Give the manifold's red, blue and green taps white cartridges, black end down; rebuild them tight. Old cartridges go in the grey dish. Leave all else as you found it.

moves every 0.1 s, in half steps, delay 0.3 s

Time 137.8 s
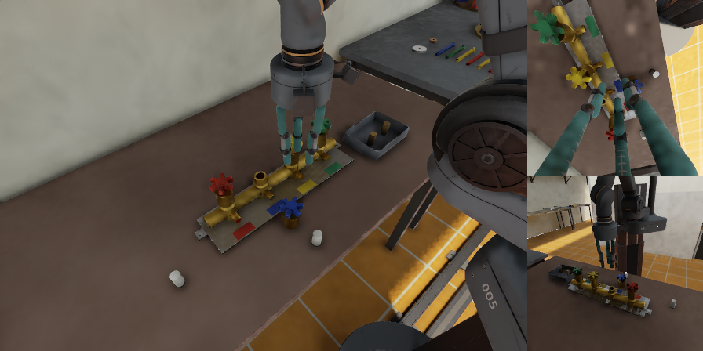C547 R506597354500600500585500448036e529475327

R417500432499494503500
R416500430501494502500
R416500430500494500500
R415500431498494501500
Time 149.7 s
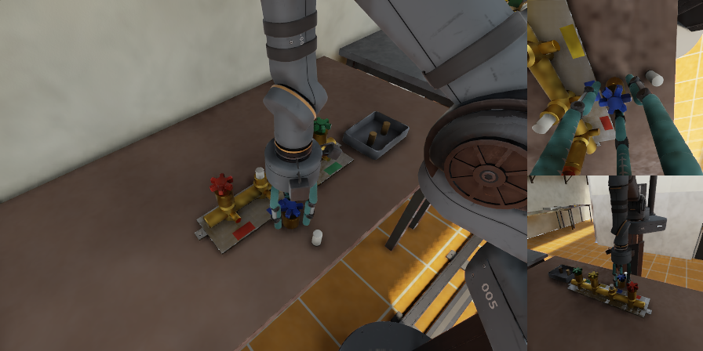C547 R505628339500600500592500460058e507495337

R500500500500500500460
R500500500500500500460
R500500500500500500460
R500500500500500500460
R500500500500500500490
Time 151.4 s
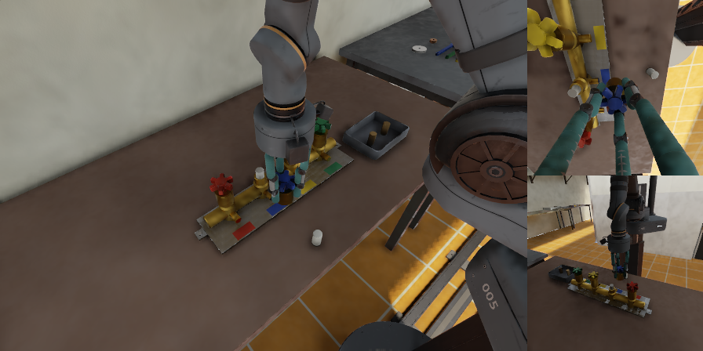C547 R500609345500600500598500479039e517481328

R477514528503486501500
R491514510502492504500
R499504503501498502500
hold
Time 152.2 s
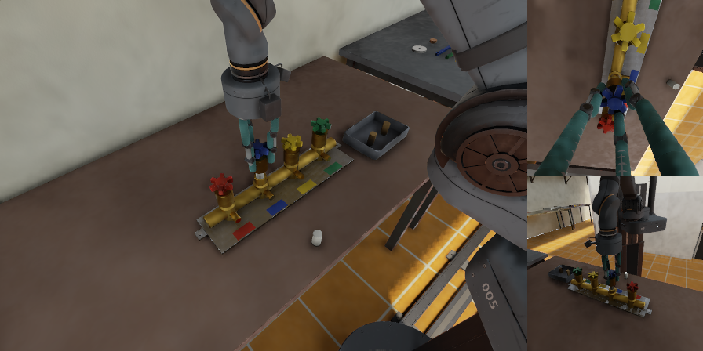C547 R488603360500600500600500504039e515485333

R498526505488500492500
R499520503494500496500
R500514500
R501508497
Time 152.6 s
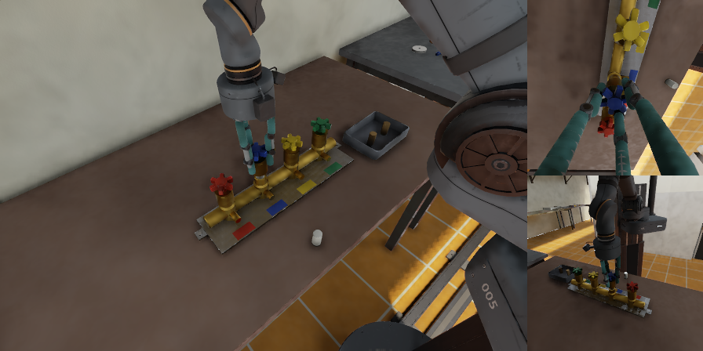C547 R487607361505600494600495504039e512490337

R503504497
R504502494
R505502496503500501500
R503504497506500504500
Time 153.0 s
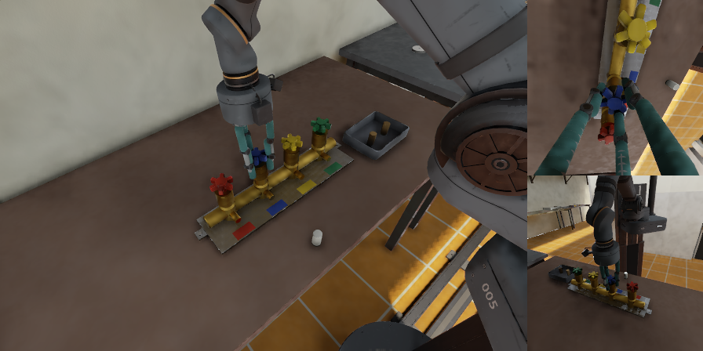C547 R487610361507599491600493504039e510494339

R503504497508500508500
R501504497510500507500
R501504497510500507500
hold
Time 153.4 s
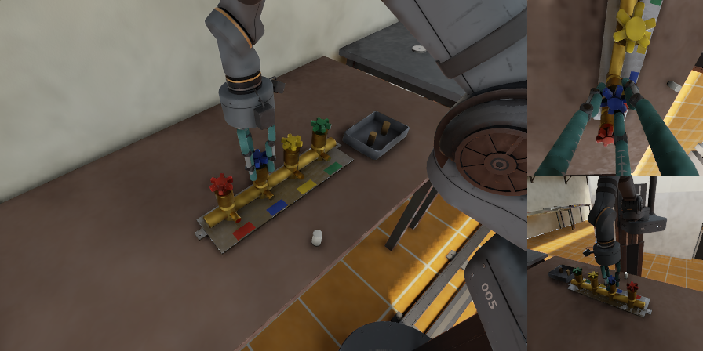C547 R487611361505600494600495504039e511493338

hold
hold
R500502500500526500500
R500502500500554500500
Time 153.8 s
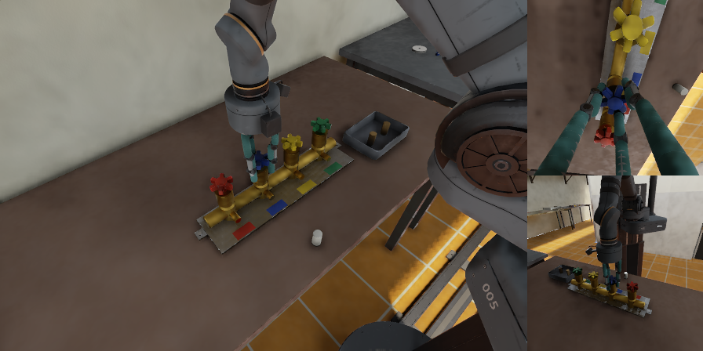C547 R488612360500600500600500504038e512490336

R500502500500580500500
R500502500500600500500
R500502500500610500500
R500502500500612500500
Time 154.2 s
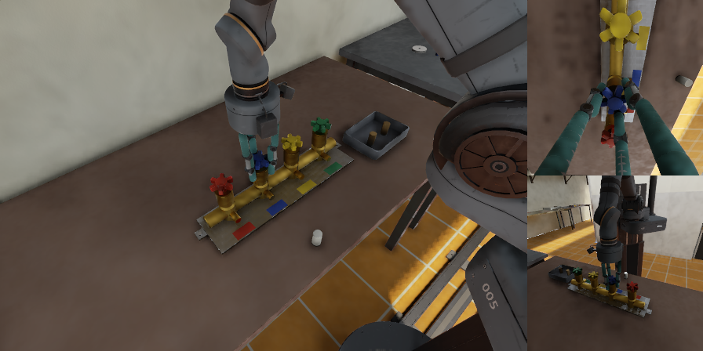C547 R488612360500600500599500485038e512490336

R500502500500612500500
R500502500500612500500
R500500500502610499500
R500500500502612499500
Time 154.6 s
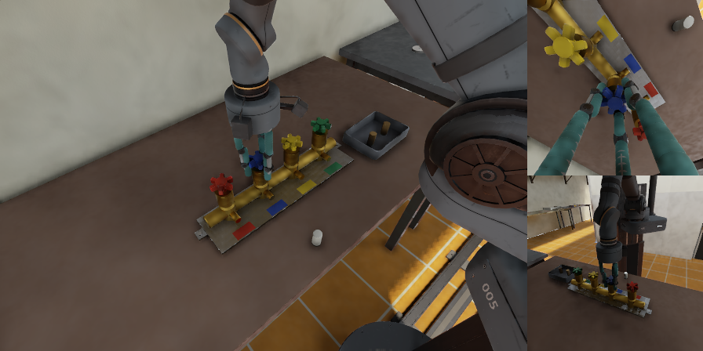C547 R487612360500600500559500419038e511490335

R500500500500610500500
R500500500500610500500
R500500500502612499500
R500500500502612499500
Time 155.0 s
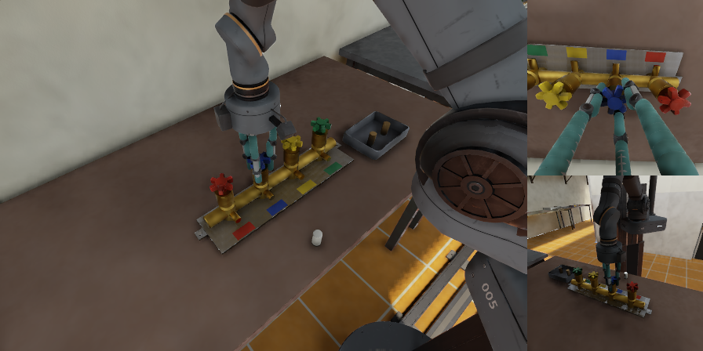C547 R487612360500600500480500402038e510490334

R500500500500612500500
R500500500500610500500
R500500500502610499500
R500500500502612499500
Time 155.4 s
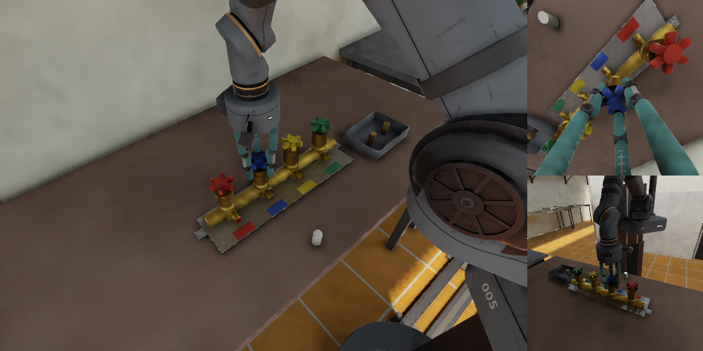C547 R487612360500600500414500449038e509491332

R500500500502612499500
R500500500502610499500
R500500500502610499500
R500500500502610499500
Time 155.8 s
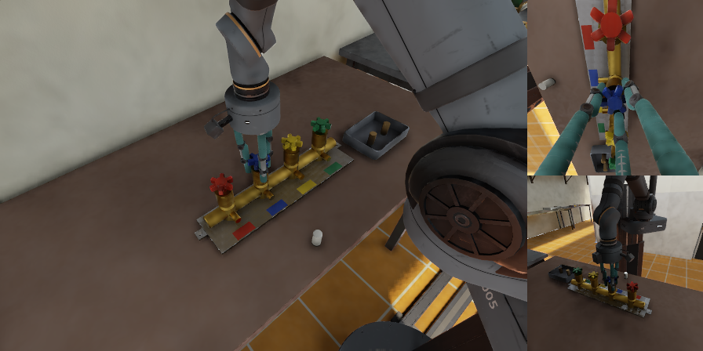C547 R487612360500600500404500529038e508492330

R500500500500610500500
R500500500500612500500
R500500500502610499500
R500500500502606499500
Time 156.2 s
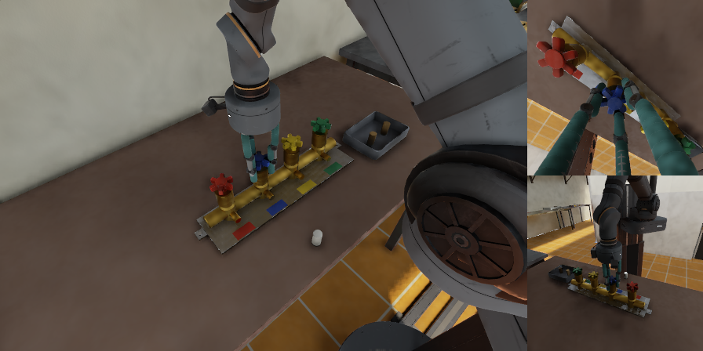C547 R487612360500600500457500590038e508493328

R500500500500590500500
R500500500500568500500
R500500500500538500500
hold
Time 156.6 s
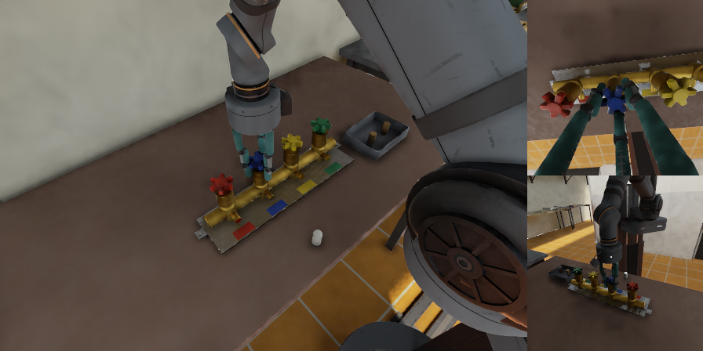C547 R487612360500600500536500593038e508495326

R500500500500502500500
hold
R500500500500500500520
hold
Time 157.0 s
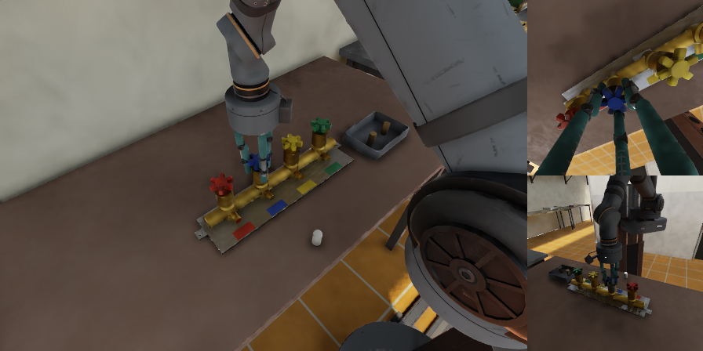C547 R487612360500600500564500577038e508496325

hold
hold
hold
hold
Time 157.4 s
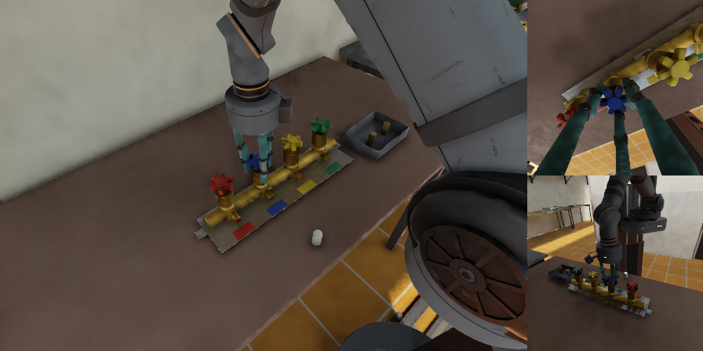C547 R487612360500600500564500577046e508496325

R500500500500494500500
R500500500500464500500
R500500500500428500500
R500500500500406500500
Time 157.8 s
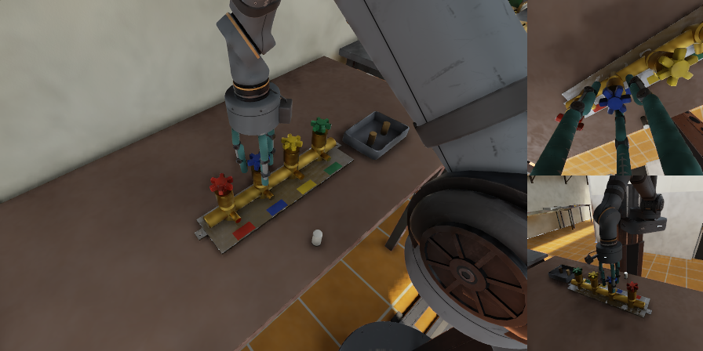C547 R487612360500600500564500577058e508496325

R499500498500396500500
R500500500500390500500
R500500500500388500500
R500500500499390498500
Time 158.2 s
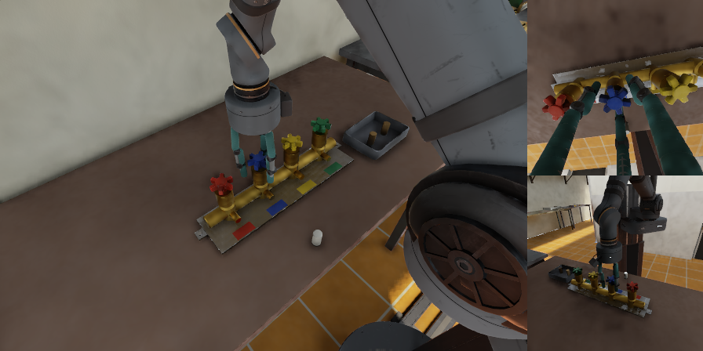C547 R487612360500600500523500597058e508495326

R500500500500390500500
R500500500500390500500
R500500500500390500500
R500500500497388499500
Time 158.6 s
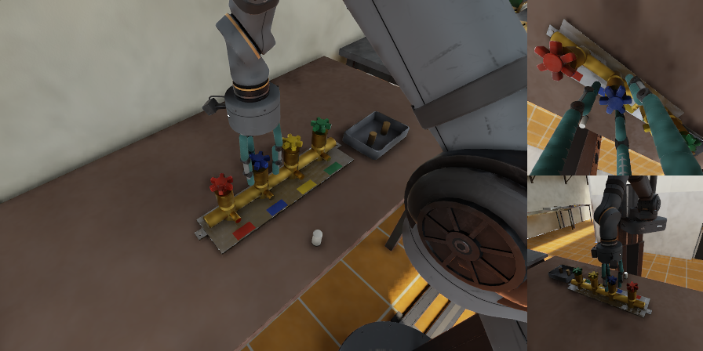C547 R487612360500600500444500583058e508493328

R501500502498388501500
R501500502500390500500
R500500500500392500500
R499500498500390500500
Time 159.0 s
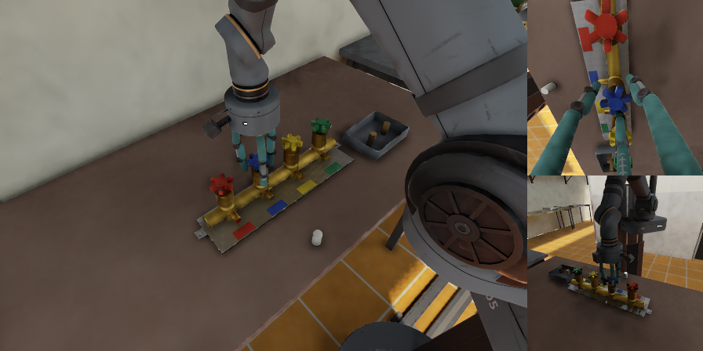C547 R487612360500600500401500515058e508492330

R500500500500388500500
R500500500497388499500
R500500500497390499500
R500500500500390500500
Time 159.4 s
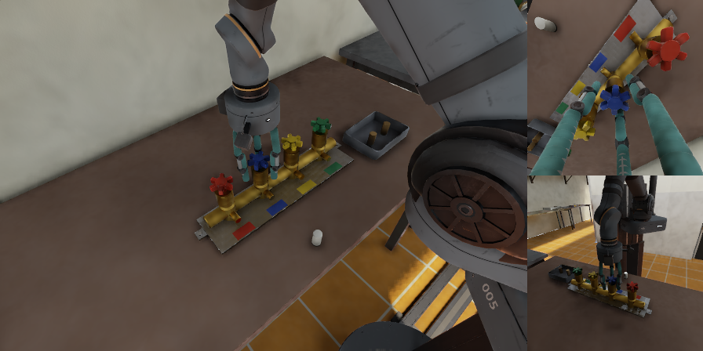C547 R487612360500600501422500437058e508491331

R500500500500390500500
R500500500500388500500
R500500500500390500500
R500500500500390500500
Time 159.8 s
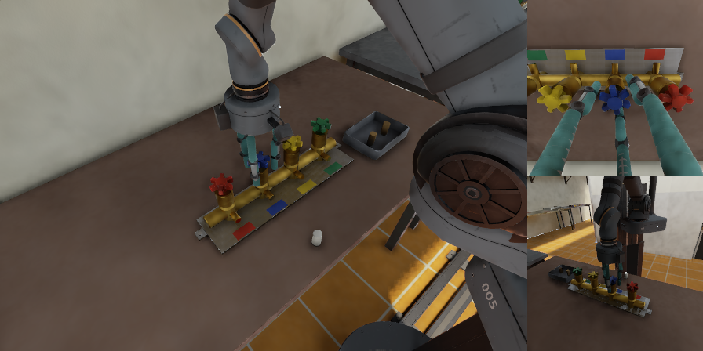C547 R487612360500600500494500400058e509490333

R500500500499392498500
R500500500499398498500
R500500500498414501500
R500500500498450501500
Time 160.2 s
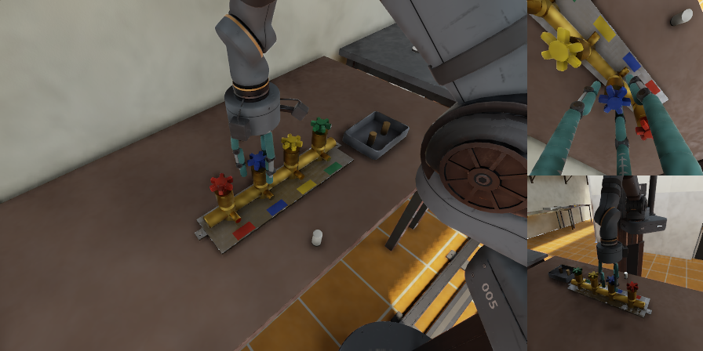C547 R487612360500600501570501429058e510490335

R500500500500482500500
hold
hold
R500500500500502500460
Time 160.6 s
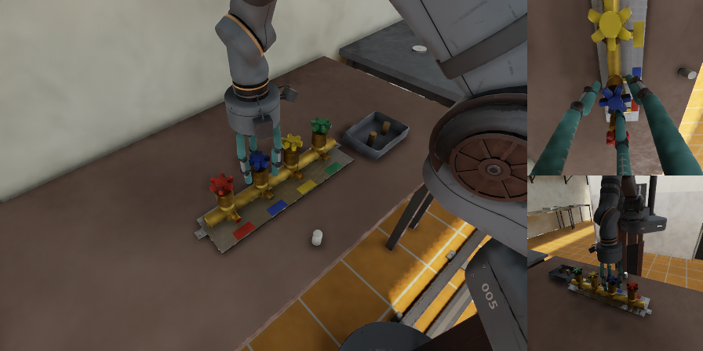C547 R487612360500600500598500481058e511490336

R501500502500500500460
R500500500500500500460
R500500500500500500460
R500500500500500500460
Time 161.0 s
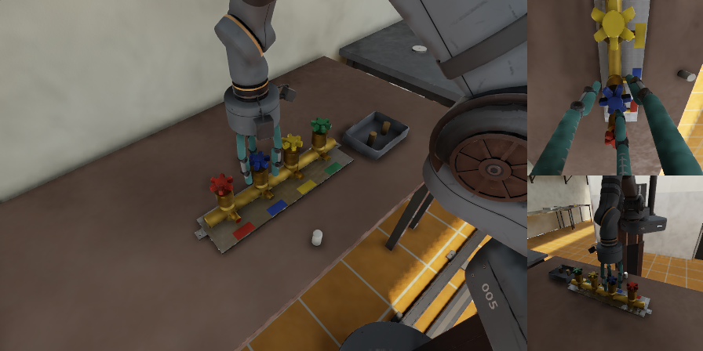C547 R487612360500600500598500483057e511490336

R500500500500500500490
R500500500500500500490
R500500500500500500490
R500500500500520500500
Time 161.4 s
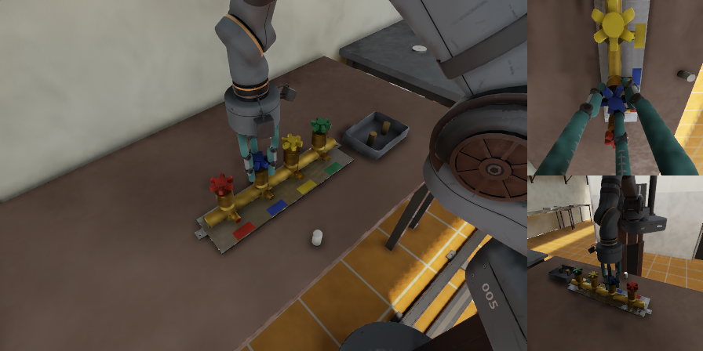C547 R487612360500600500599500483039e511490336

R500500500500556500500
R500500500500584500500
R500500500500600500500
R500500500500608500500
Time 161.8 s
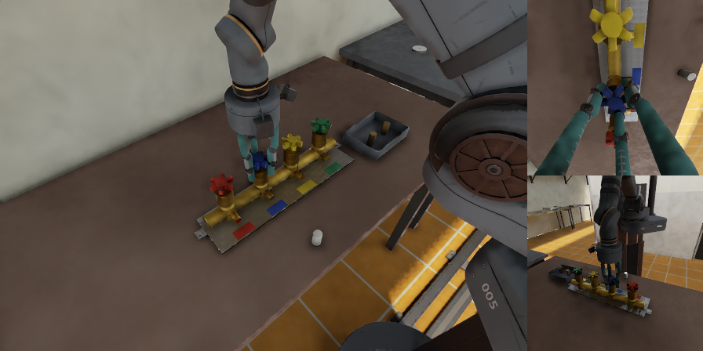C547 R487612360500600500597500477038e511490336

R500500500500612500500
R500500500500612500500
R500500500502610499500
R500500500502610499500
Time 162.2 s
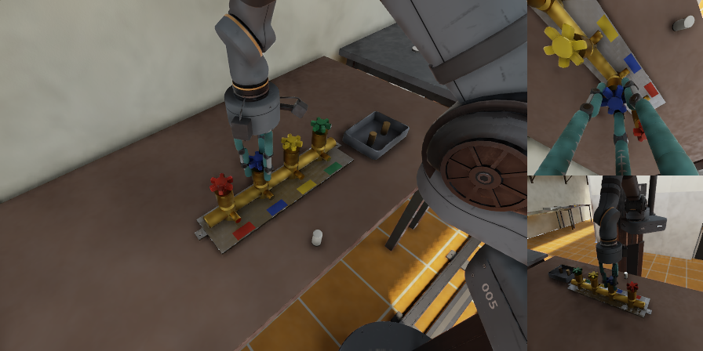C547 R487612360500600500559500419038e510490335

R500500500502612499500
R500500500502610499500
R500500500502610499500
R500500500502610499500
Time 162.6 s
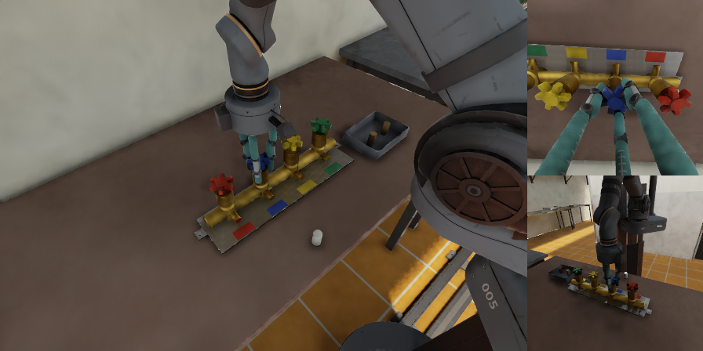C547 R487612360500600499479500402038e509491334

R499500498502612499500
R499500498502612499500
R500500500502610499500
R500500500502610499500
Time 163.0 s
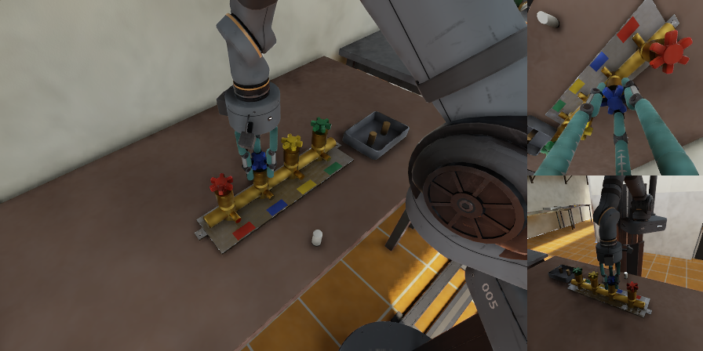C547 R487612360500600500414499449038e509492332

R500500500500612500500
R499500498500610500500
R499500498500610500500
R499500498500610500500
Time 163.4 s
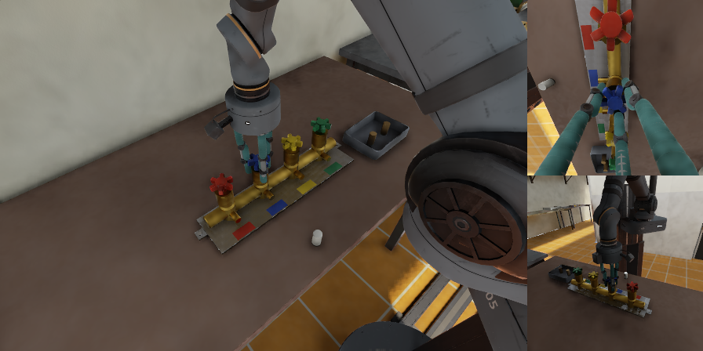C547 R487612360500600500404500529038e508493330

R500500500500612500500
R500500500500612500500
R500500500500612500500
R500500500500606500500
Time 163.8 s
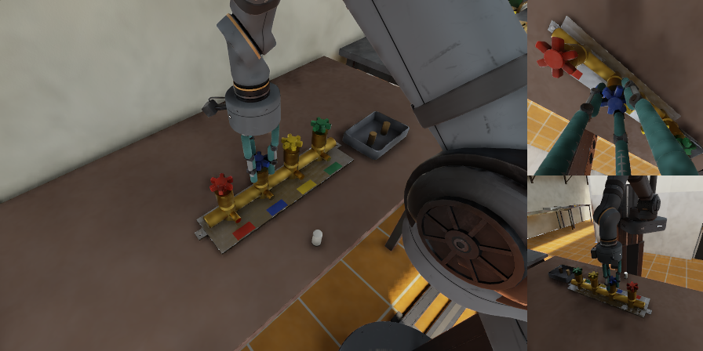C547 R487613360500600500457500590038e508494328

R500500500500596500500
R500500500500570500500
R500500500500534500500
hold
